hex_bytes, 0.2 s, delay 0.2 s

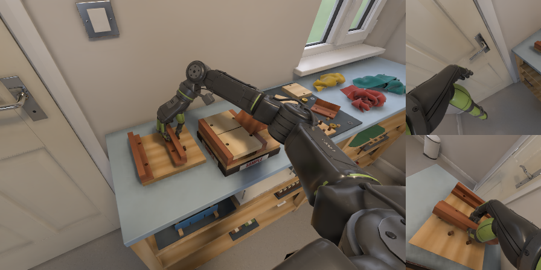R -104 435 461, -3 100 -3, -90 -4 -43, 13, tips 15 33 124, 24 61 125, 7 61 125, -10 43 56, -22 42 51. L -499 195 178, 0 100 0, 45 0 -89, 96, tips 15 12 123, 21 -106 124, 4 -106 125, -13 -107 122, -28 -104 102. Base. Camera 512, 0 69 73, 100 0 0

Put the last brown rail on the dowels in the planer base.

7F97FC831800800800FFF800800800800800800800800800800800800800800800800800800800800800000800800800800800800800800800800800800800800800800800800
